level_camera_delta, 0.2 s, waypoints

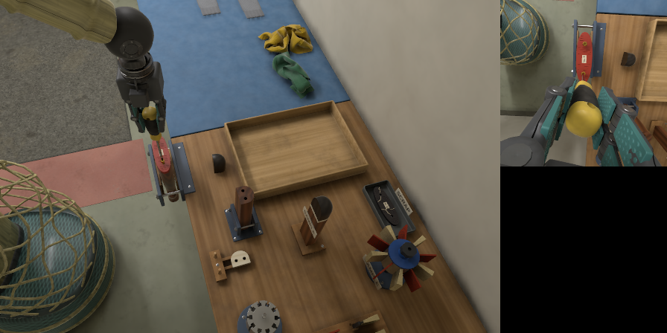R -189 668 538, 0 100 0, 100 0 6, 31. Base. Camera 983, 4 85 53, 100 -5 0

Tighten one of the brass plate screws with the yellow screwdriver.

R500494501498475501469 B499500500
